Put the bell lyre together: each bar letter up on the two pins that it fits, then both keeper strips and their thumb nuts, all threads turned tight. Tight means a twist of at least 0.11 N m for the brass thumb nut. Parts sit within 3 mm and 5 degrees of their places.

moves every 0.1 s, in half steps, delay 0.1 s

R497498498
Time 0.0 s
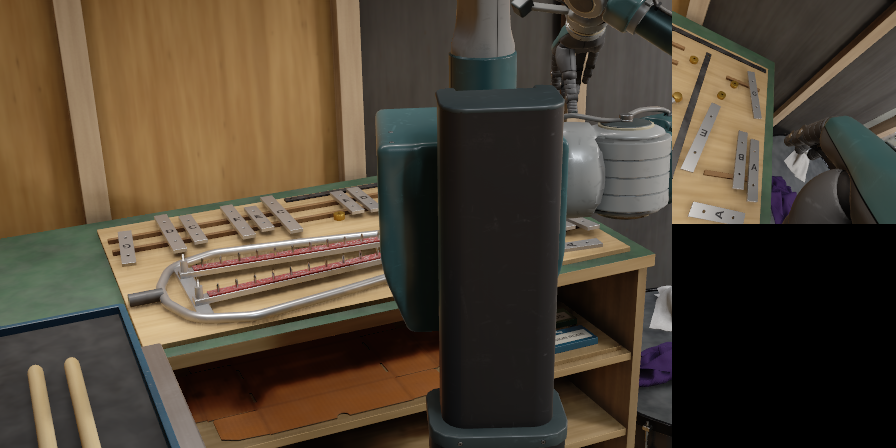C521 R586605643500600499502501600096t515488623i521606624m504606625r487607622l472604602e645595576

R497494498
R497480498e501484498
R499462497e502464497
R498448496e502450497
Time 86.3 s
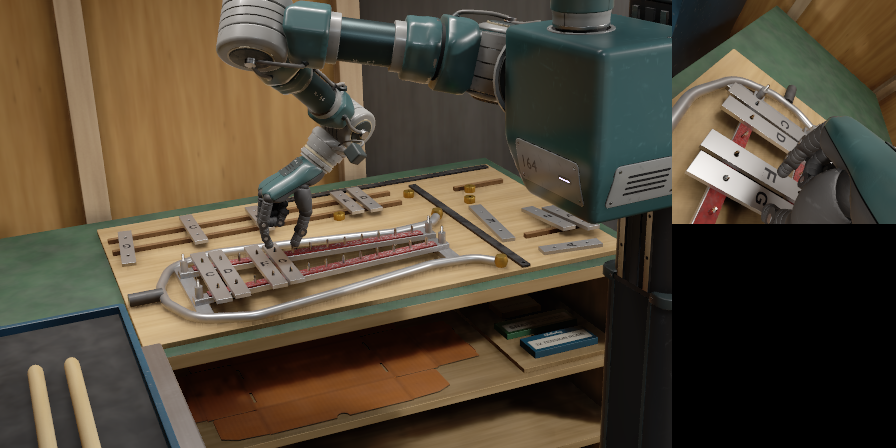C521 R469653629489599496406488468016t515525624i515568626m507543574r490540566l479539559e470558586

hold
hold
hold
hold
R503488499e499492502
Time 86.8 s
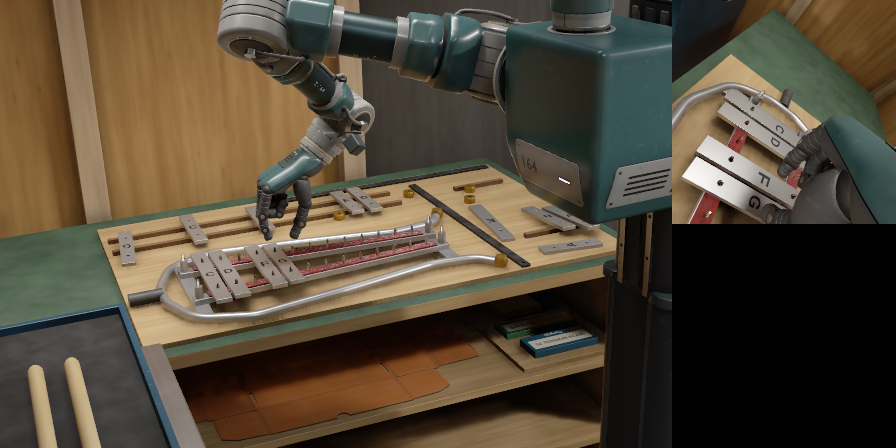C521 R469651629489599496406488468016t515525624i515568626m507543574r490540566l479539560e471556585

R503472499e499474502
R503454499e500458500
R504444498e501452498
R504444498e501450498
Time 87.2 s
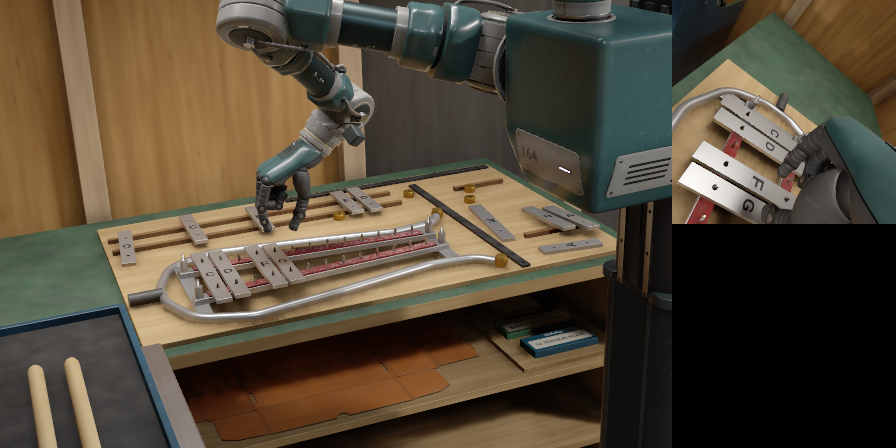C521 R469646629489599496406488468016t515525624i515568626m507543574r490540566l479539560e471551585

R501452498e499454502
R501460498e499460506
R501470498e498470508
hold
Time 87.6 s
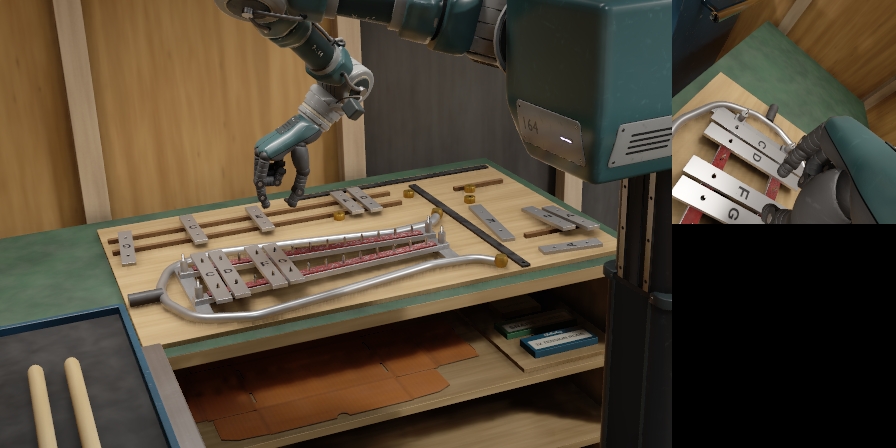C521 R469636629489599496406488468016t515525624i515568626m507543574r490540566l479539560e471541585

hold
hold
hold
hold
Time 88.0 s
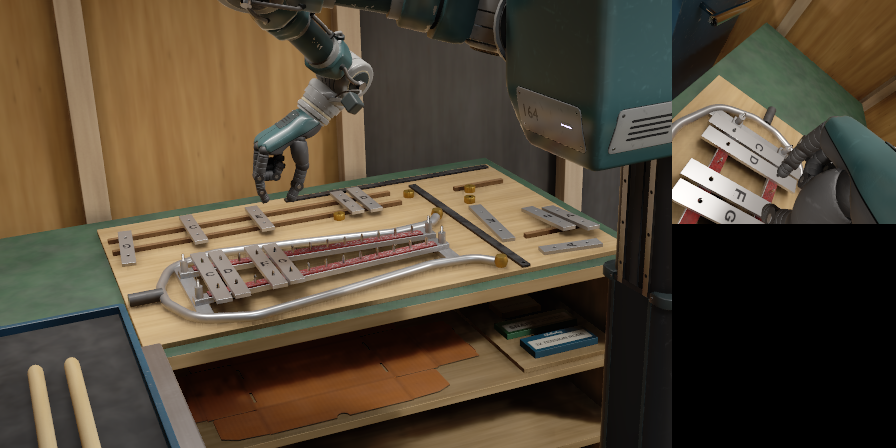C521 R469634629489599496406488468016t515525624i515568626m507543574r490540566l479539560e471539585

B501501498
R503498499 B508503489
B520507474
B533510458
B543513446
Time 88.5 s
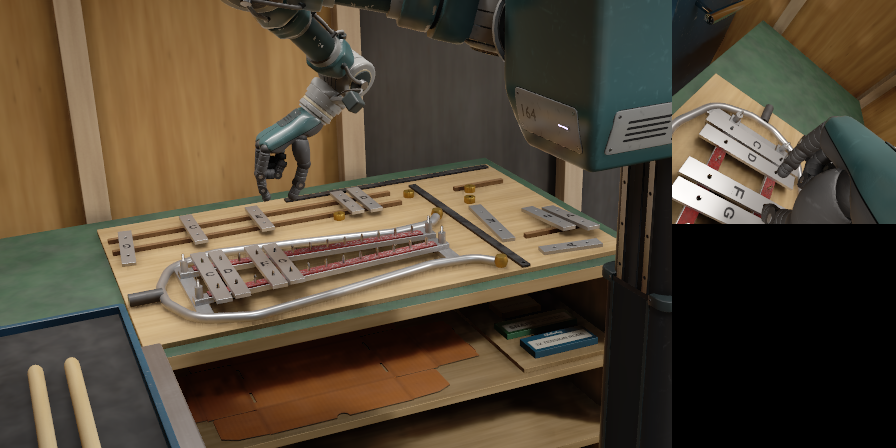C521 R469634630488599497405488471016t515525624i515568626m507543574r490540566l479539560e469539586

B548515439
B549515437
B546514441
B539512450
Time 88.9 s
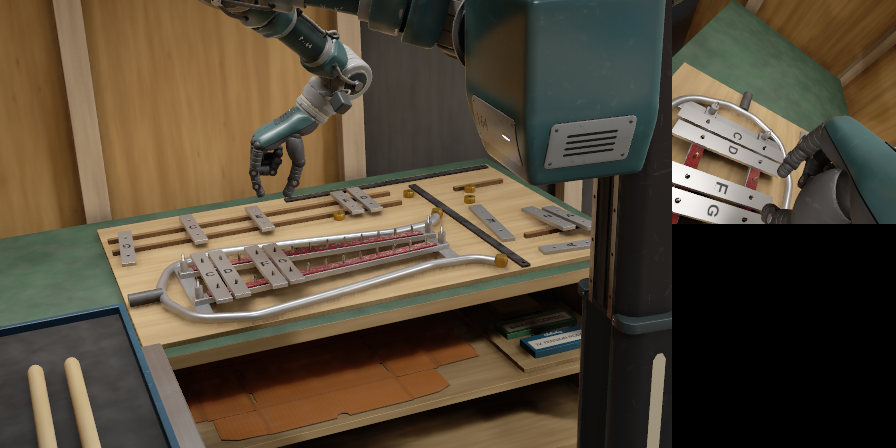C521 R466634636488599499401488489016t515525624i515568626m507543574r490540566l479539560e458539594

B528509463
B514505480
hold
hold
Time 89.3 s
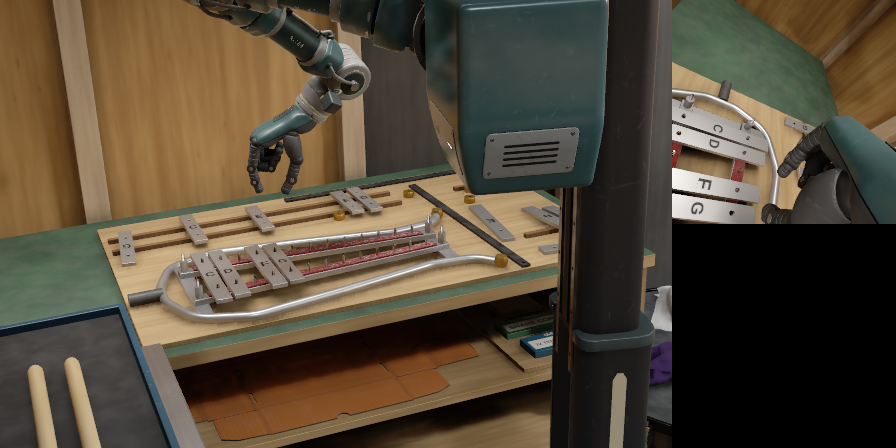C521 R466634640488599500401488498016t515525624i515568626m507543574r490540566l479539560e455539598

hold
hold
R498500496500500500500
hold
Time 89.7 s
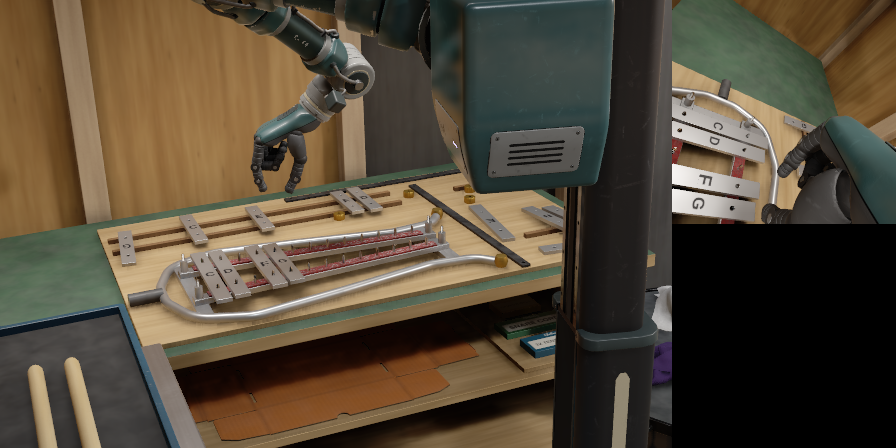C521 R467634640488599500401488498016t515525624i515568626m507543574r490540566l479539560e455539598

hold
hold
hold
R503500499
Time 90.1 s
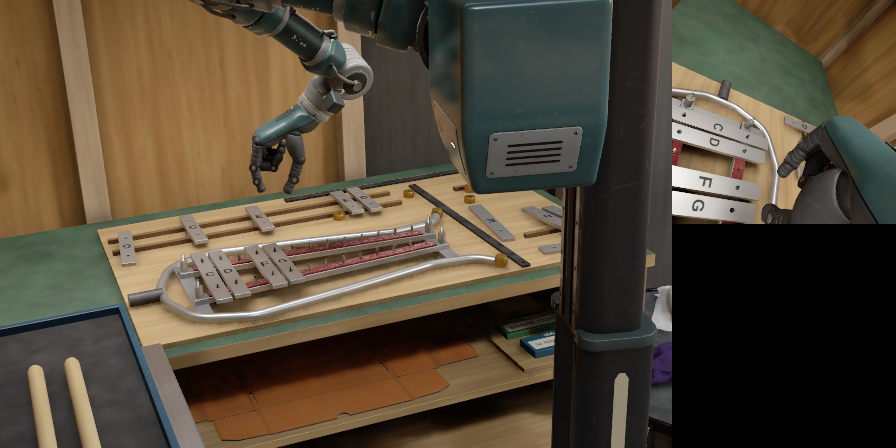C521 R467634640488599500401488498016t515525624i515568626m507543574r490540566l479539560e455539598

R503502502500504500500
R504504505498508499500e497514501
R506508509499510497500e495522497
R509510512499514497500e493528496
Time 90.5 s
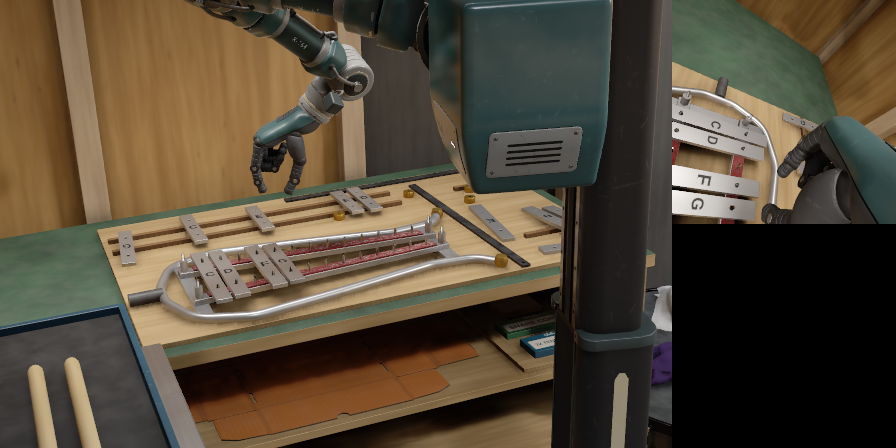C521 R467635641489599499401489502016t515525624i515568626m507543574r490540566l479539560e455541598

R511514516499518497500e494532499
R513516522499520497500e492538498
R515518525499522497500e491548495
R517520529499526497500e491552492
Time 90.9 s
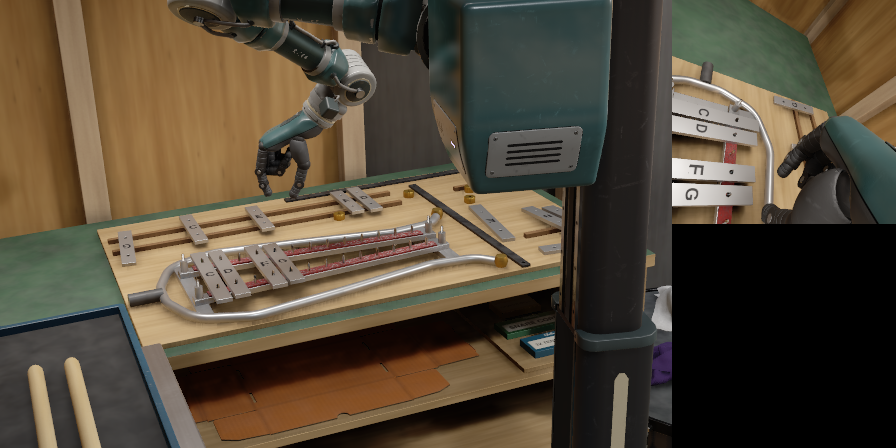C521 R469638645491600500401491513016t515525624i515568626m507543574r490540566l479539560e454546597

R519522530498530499500e493558493
R521522534500532500500e494566494
R525524536501534503500e499574495
R529524541501536503500e501578494
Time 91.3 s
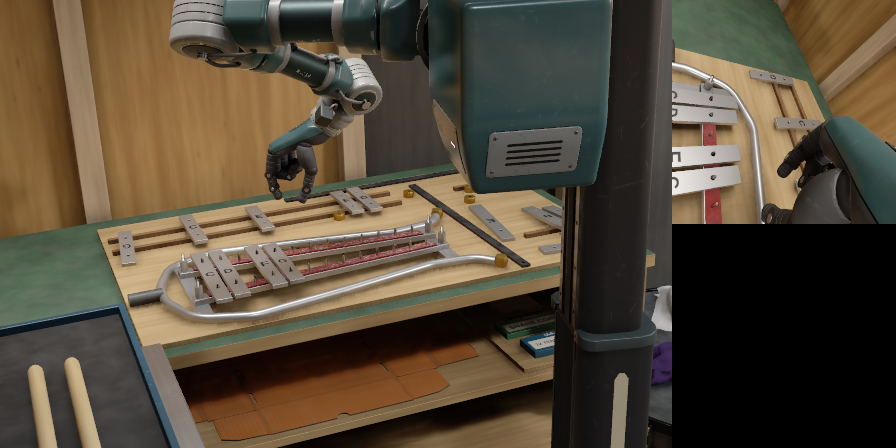C521 R473643653492600501407492537016t515525624i515568626m507543574r490540566l479539560e452561595

R531522542501538505500e505582491
R532520543502538508500e510586492
R536520545503538511500e516592493
R537516546504538512500e522596490
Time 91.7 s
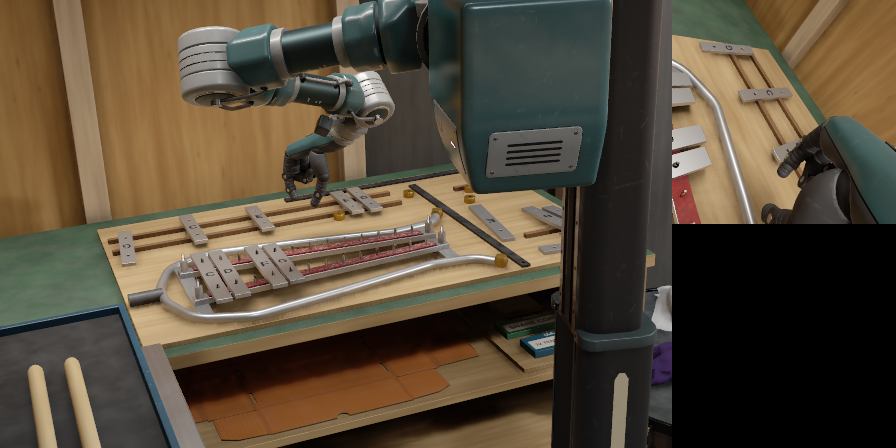C521 R478647661488599503419488557016t515525624i515568626m507543574r490540566l479539560e453574594

R540512546502538515500e530598490
R543510545503536518500e537600492
R546506544503534523500e545602495
R548502541503532525500e554602493
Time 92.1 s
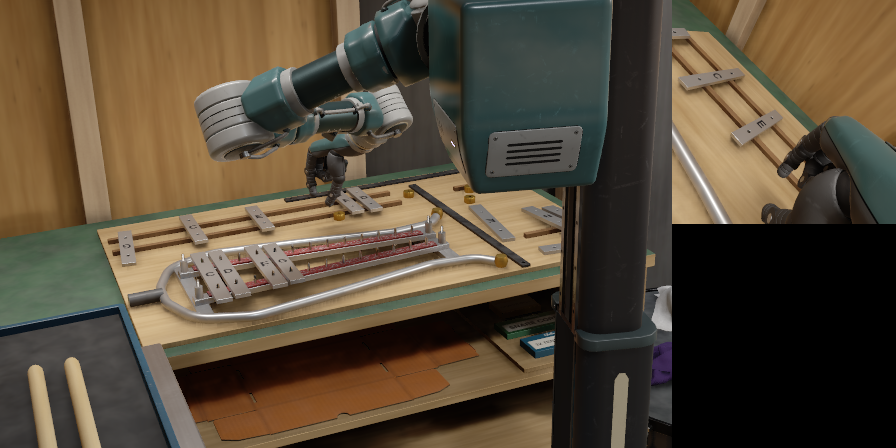C521 R486650671479597509437479575016t515525624i515568626m507543574r490540566l479539560e459593593

R549496539504530528500e562600494
R549492535502528532500e571596494
R551488531500524535500e580594495
R554482526499520537500e589590496
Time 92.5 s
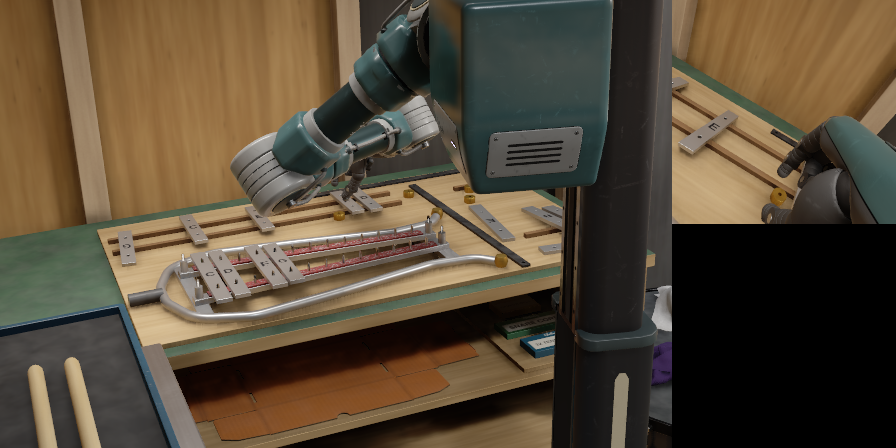C521 R496648680460590516462467586016t515525624i515568626m507543574r490540566l479539560e475618591

R555476522496518537500e597584498
R556472516495514539500e604576498
R558470512491508537500e611568502
R563476508492500525500e620558507
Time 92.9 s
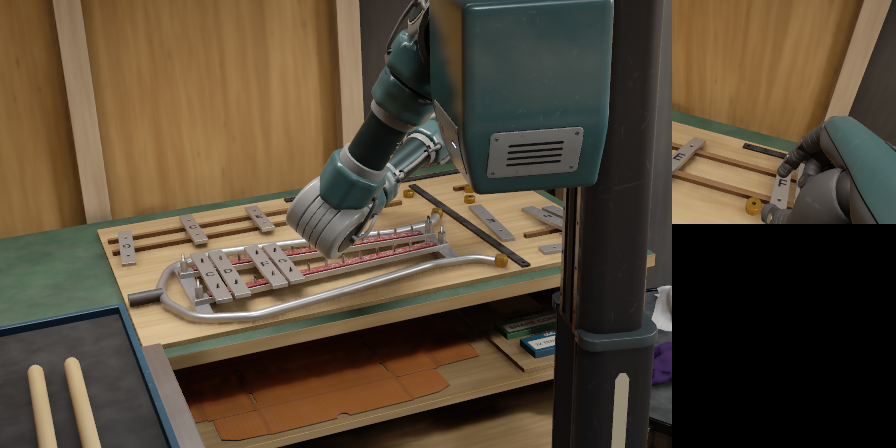C521 R506643684440578518479463591016t515525624i515568626m507543574r490540566l479539560e496633591

R566492507495488504500e622548516
R572512509504476479500e623536526
R581526510507466458500e624524536
R590530510510460445500e625510541
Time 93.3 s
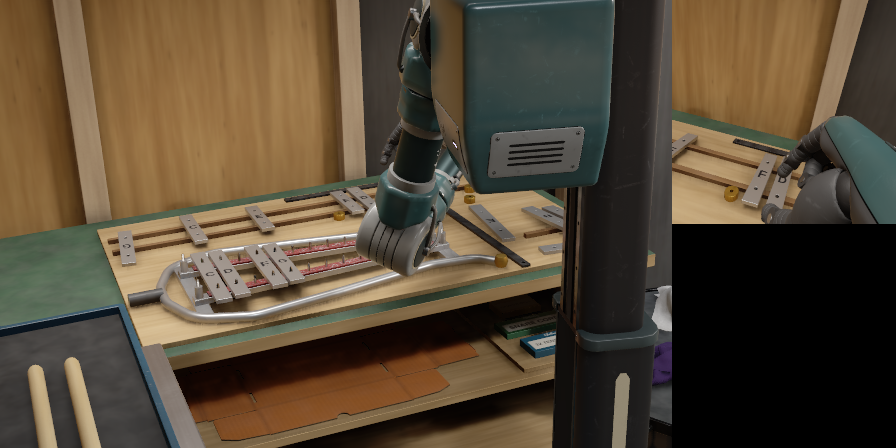C521 R521644685446584509463467587016t515525624i515568626m507543574r490540566l479539560e521641595

R594526511510458441500e624500543
R600520509508456441500e622490542
R601512508506454445500e619480542
R599504507502454450500e615470542
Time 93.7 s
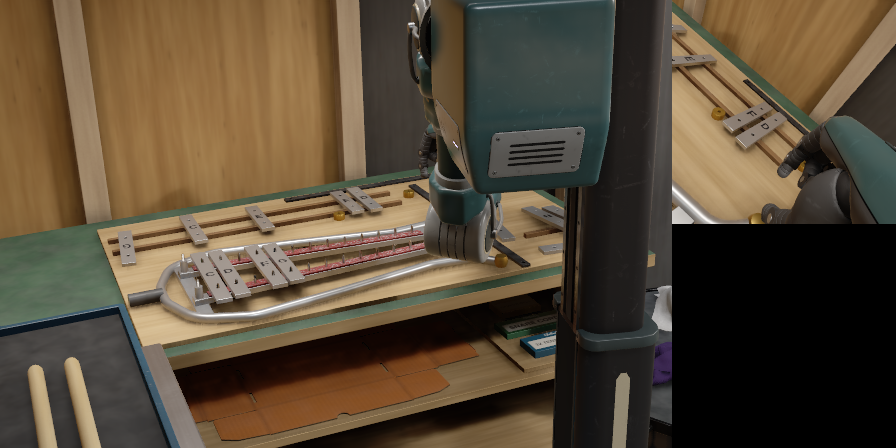C521 R540649687477597503432482571016t515525624i515568626m507543574r490540566l479539560e539641601

R590500503499452455500e608464538
R581500498497450463500e602458532
R568500492494446475500e598452527
R561502488492446486500e592450521
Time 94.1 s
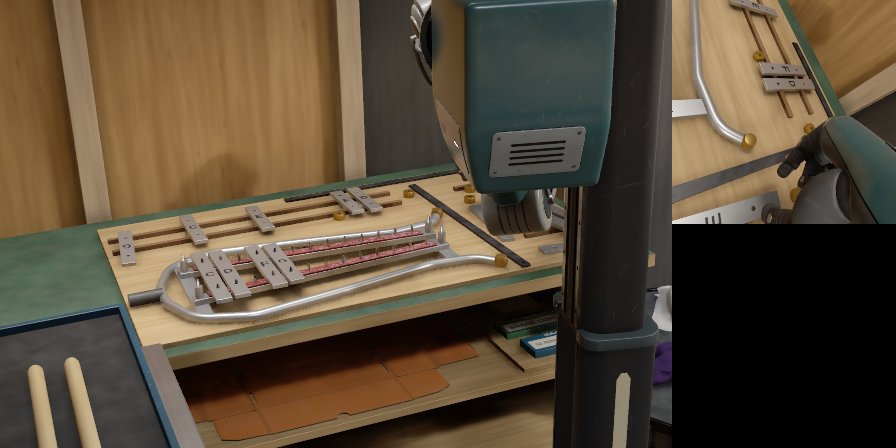C521 R559650688506600500410505543016t515525624i515568626m507543574r490540566l479539560e561634608

R559500484490450489500e586446520
R558496482490454494500e578444517
R556490481489458498500e571440518
R557488479490462501500e565440516
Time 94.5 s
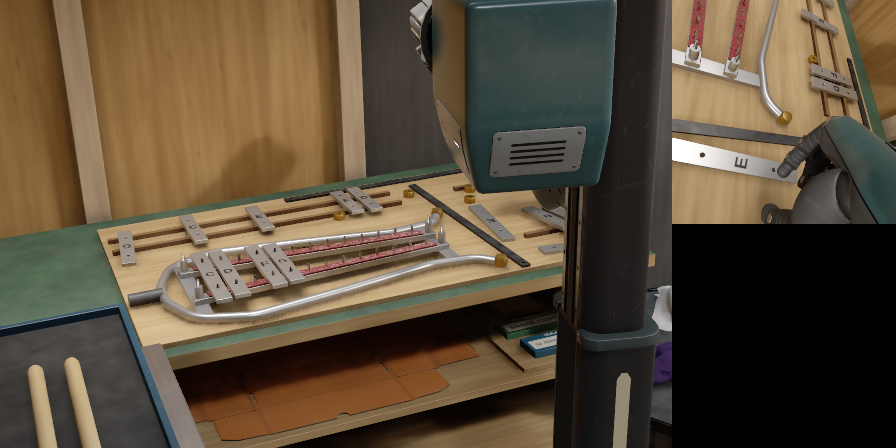C521 R571650685513599496401513509016t515525624i515568626m507543574r490540566l479539560e579624611

R556486481489466503500e559440515
R554484481490468505500e549442516
R548482483492472509500e544442513
R545480483494478510500e540444511
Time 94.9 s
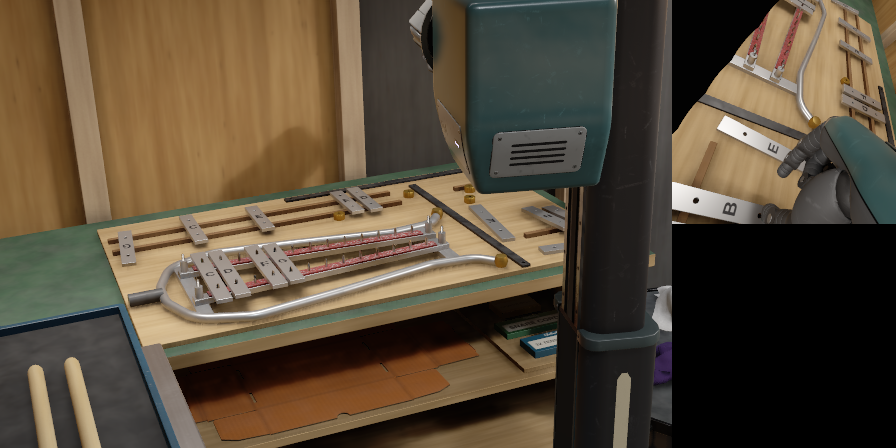C521 R583647681511599492402510484016t515525624i515568626m507543574r490540566l479539560e591612613

R544478482495482511500e536448510
R540478485496484510500e529452511
R533478488496486510500e523454512
R530480490498490508500e520460510
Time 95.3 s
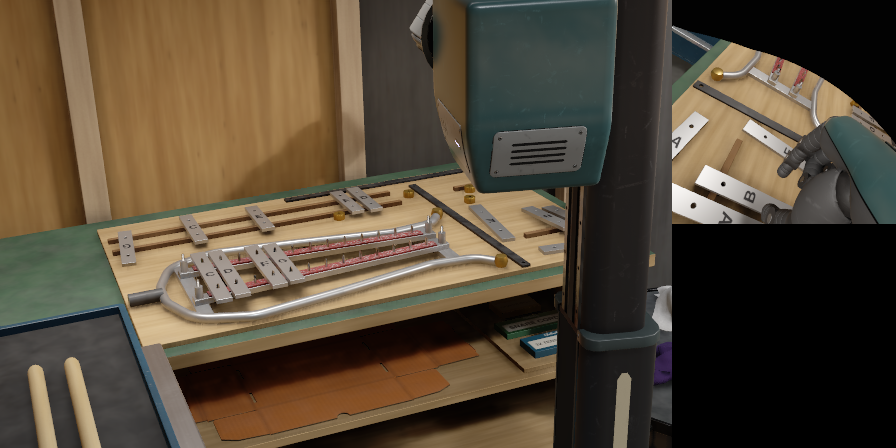C521 R591643678505599490404502472016t515525624i515568626m507543574r490540566l479539560e599602614

R526480492500492507500e515466509
R522482490500494507500e512472507
R517484492501496505500e509476508
R511488493500498504500e505482508
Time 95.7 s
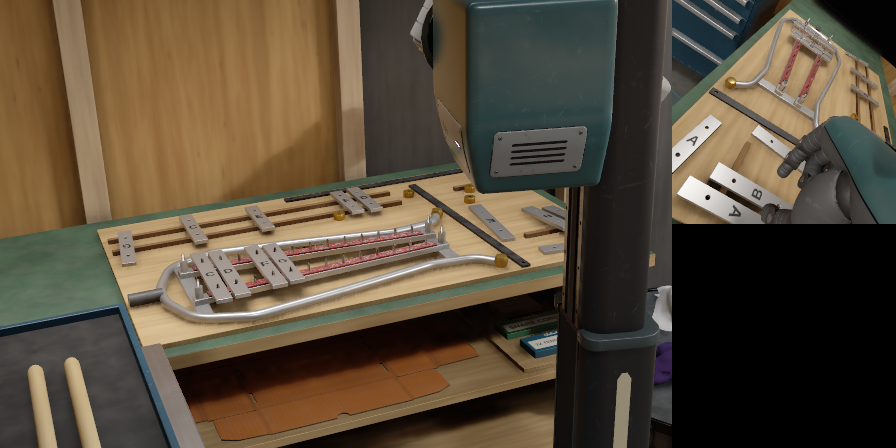C521 R596639677500599490406496466016t515525624i515568626m507543574r490540566l479539560e603595615

R507492497
R502496497500498500500
hold
hold
